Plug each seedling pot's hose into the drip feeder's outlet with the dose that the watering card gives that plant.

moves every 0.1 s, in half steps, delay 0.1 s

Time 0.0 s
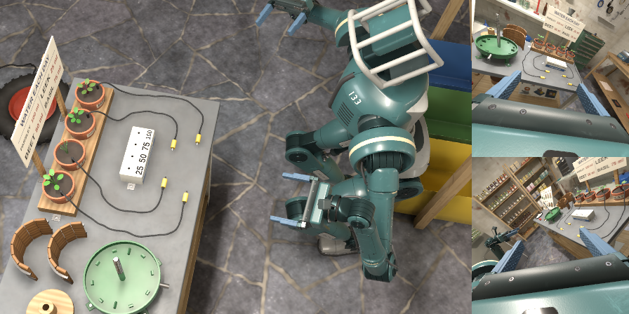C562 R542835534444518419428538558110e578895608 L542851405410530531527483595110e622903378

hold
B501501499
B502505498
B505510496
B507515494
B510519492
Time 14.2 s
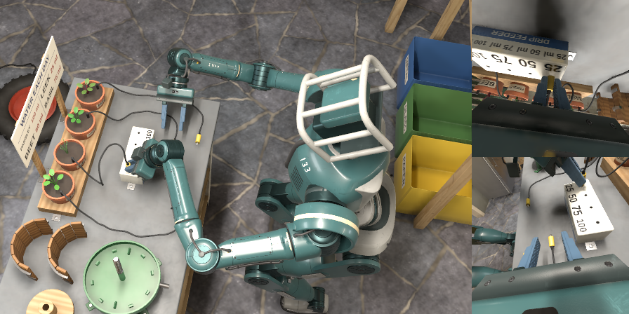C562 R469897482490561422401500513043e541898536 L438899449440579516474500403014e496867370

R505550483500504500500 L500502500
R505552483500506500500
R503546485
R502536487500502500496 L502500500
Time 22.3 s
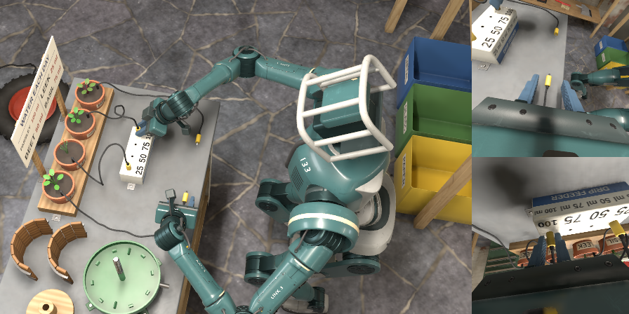C562 R443896480439579505492500400028e525873532 L480901426513562578599500484039e523889332

L505550528
R502502502 L504544522
R506498501 L503534516
R514492500 L502526510500500500497
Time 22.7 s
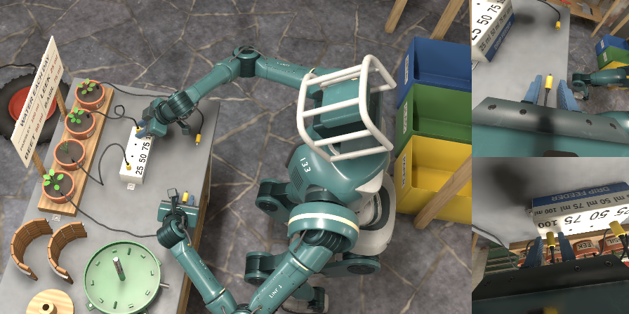C562 R444896480439579505492500400031e525873532 L481911431513562578599500484034e524894335

R524482498 L501522508
R534476498e506500511 L501516506500500500469
R542472497
R540474497500500500500
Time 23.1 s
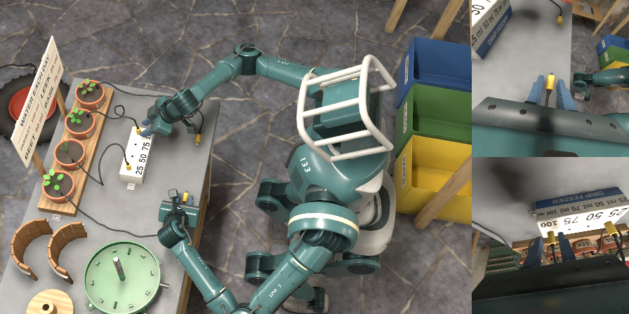C562 R449893480439579505492500400031e527873534 L481914432513561578599500484018e524895335

R524482498
R508494499
hold
hold
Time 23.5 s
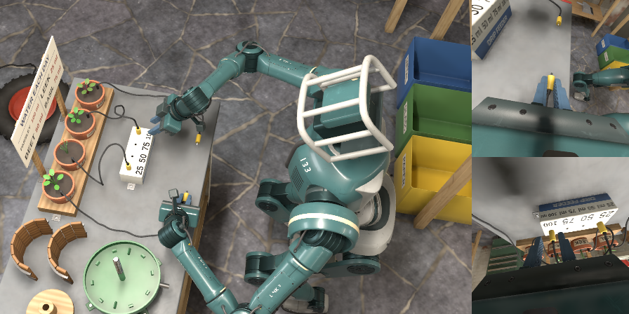C562 R454890480439579505492500400031e527872536 L481914432513561578599500484013e524895335

R513498502495506495500 L500490502495504507500
R525496506488512490500 L498474502490510514500
R539492511481518485500 L495460507487518520500
R547492514477520484500 L492460514484522523500
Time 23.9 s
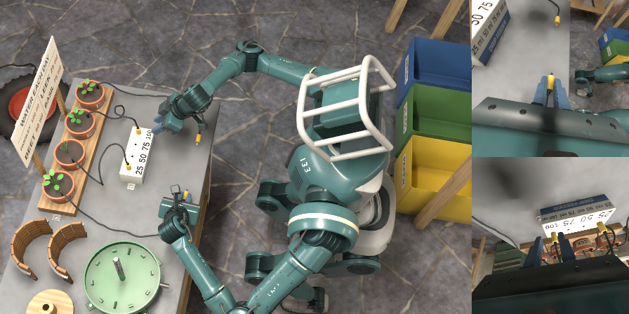C562 R460888481445584503482491402031e528872537 L481908433513568572596509474013e520892337

R551492513475522482500 L486466523482524525500
R551494513476524480500 L481472530482524527500
R545494512476524480500e514494520 L479478530482522527500
R541496511476524480500e516492524 L477478532482522527500
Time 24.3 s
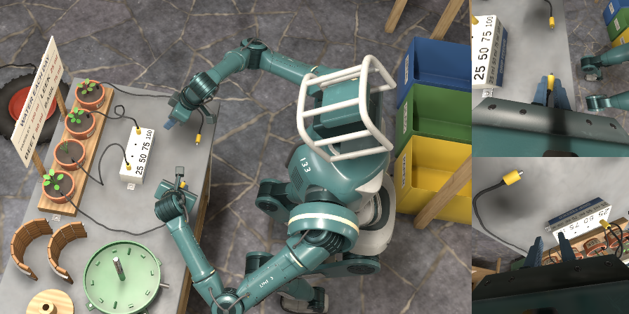C562 R470887484457590495464478409031e531873541 L477902439510579561587523457013e510887346

R534498510476524480500e516492524 L476478535482524527500
R532502509474522480503e519490525 L476480537482524527500
R528502507474522480500e518494523 L476482537482524527500
R528502507476524480500 L474482537482522527500
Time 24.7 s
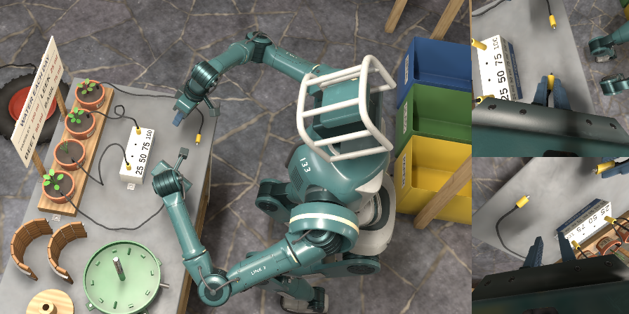C562 R476887486468594484446469422034e535871546 L472898447503587549573532439013e502880357

R523506504476524480500 L474482537484522527500
R519506505474524480500 L474482537482522527500
R517506505475522482500 L474484535482524527500
R517508505476522482500 L473484533482524525500
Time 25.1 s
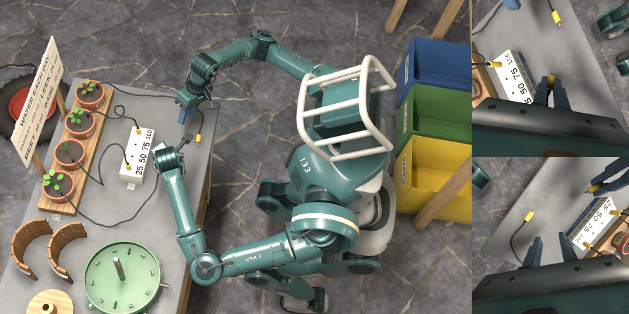C562 R480888487476593473431465437034e538874549 L467895454494592539557535426013e497873368

R517510503476524480503 L473484533484522527500
R513510504476524480500 L473486531484522527500
R513510504474522480500 L473488529482524527500
R511510504475522482500 L472488527482524527500
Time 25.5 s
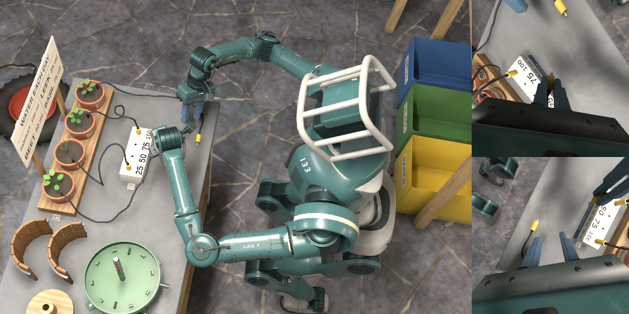C562 R483891487484590460417466456037e543878551 L461892460483594530536534413013e495866377

R511510504476524482500 L472490525482522527500
R511510504476524482503 L470492524484522527500
R511512502476522480500 L471494521484524527500
R511512502476522480500 L471496517482524525500
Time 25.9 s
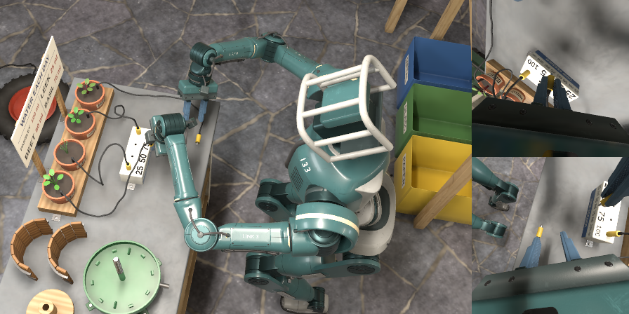C562 R486893488489583445406473479040e548882554 L454890466467592521512527404013e494861384

R511510502474524480500 L470496513482522527500
R511510504475524482503 L470498513484522527500
R511510504475524482500 L470500511484524527500
R511512502476522482500 L470502511482524525500
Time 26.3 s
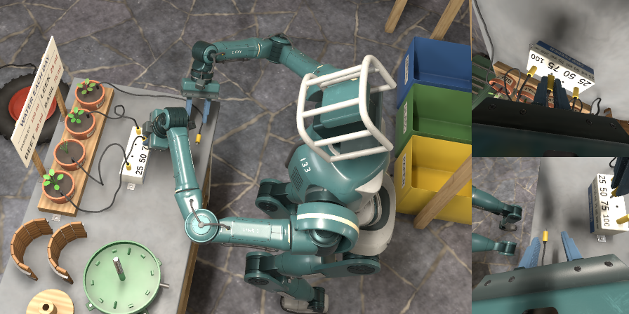C562 R488895489489573433401484500043e555886556 L448890468453587517491515401013e494858388

R511512504476522480500 L469502509482522525500
R511510504476522482500 L471502509486520525500
R509508505479520485500 L474504504489516520500
R506506501484514489500 L482504503490512514500
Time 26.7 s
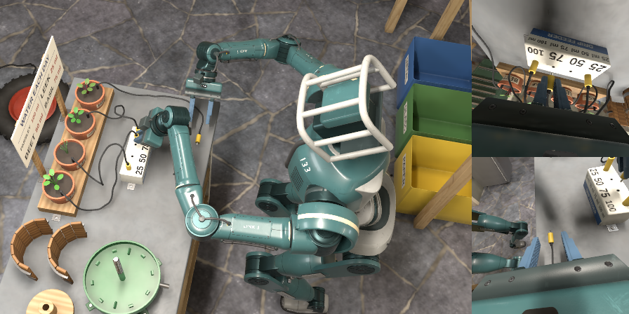C562 R490897489487564424401496514043e562889558 L443891470443580516478503403013e494856389

R502504502491508494500 L490502502495508507500
L496500501
hold
hold
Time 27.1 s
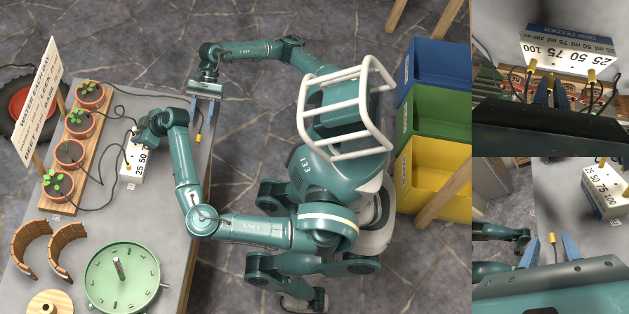C562 R490898490486561422402500518043e564890559 L441891470441579516474500403013e494856389

hold
L502508500
L504514499
L502518500
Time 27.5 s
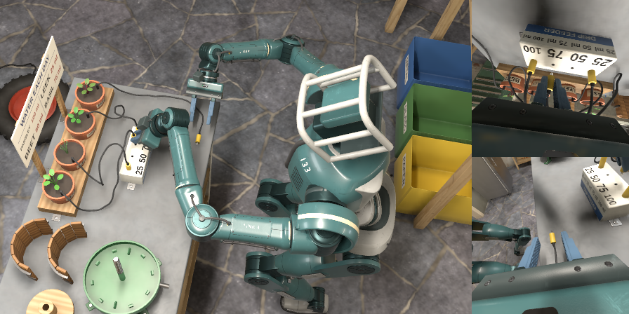C562 R490898490486561422402500518043e564890559 L442893470441579516474501403013e494857389

L500518500
L500516500
L500514500
L500512500
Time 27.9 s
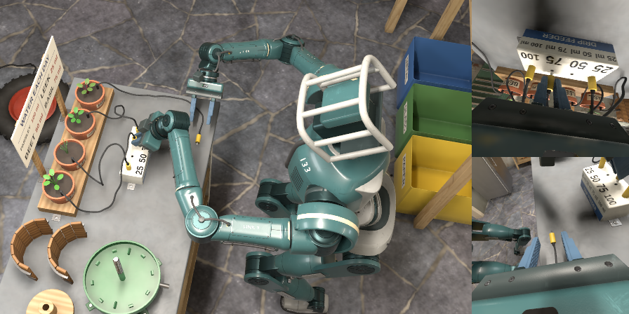C562 R490898490486561422402500518043e564890559 L442896470441579516474500403013e494859389

L500512500
L500512500
L502518500
L500522500
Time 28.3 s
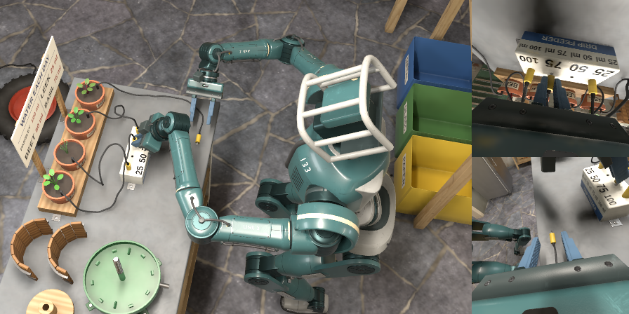C562 R490898490486561422402500518043e564890559 L442897470440578516474501403013e494859388

L500528500498500498500
L500532500
L500536500
Le502520502
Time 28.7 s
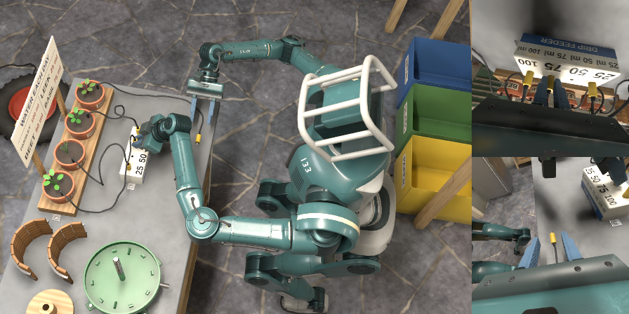C562 R490898490486561422402500518043e564890559 L442899470439577516474500403013e494860388

hold
hold
hold
L500518500
L500508500
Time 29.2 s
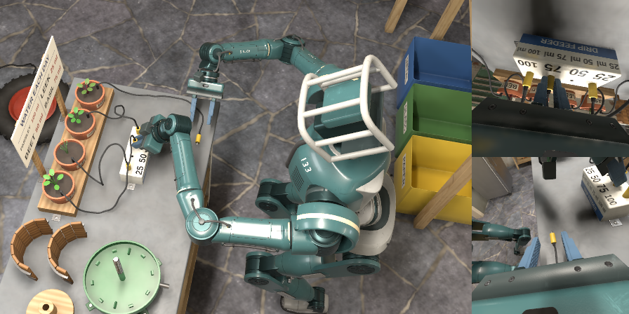C562 R490898490486561422402500518043e564890559 L442899470439577516474500403013e494861388

L500502500
L502498500
L502496500
hold
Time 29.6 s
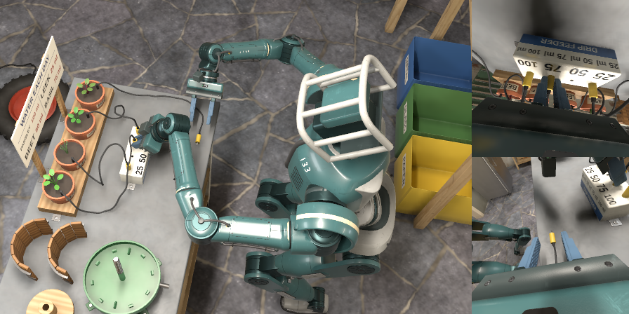C562 R490898490486561422402500518043e564890559 L442899470440579516474500403013e494861389

hold
R501516492500500500497 L502498500500500500518
R499532484500500500493 L502500500
R498542476500498500500
R496546476500498500497
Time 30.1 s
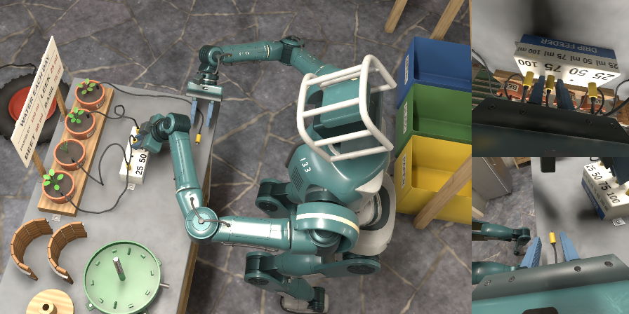C562 R490902487486561422402500517036e564892557 L442899470440579516474500403031e494861389

R497540480
R498532486
R498524490 L506496499
R499518494 L513492496
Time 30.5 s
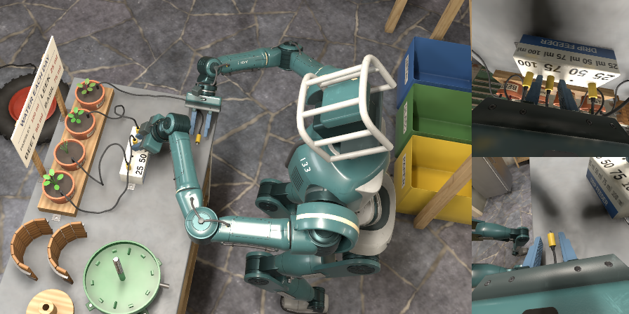C562 R489910484487561422401500517033e564895555 L442899470440579516474500403031e494861389

R499512496 L523484492
R500510498500500500468 L533476490
L541472491
L541474489
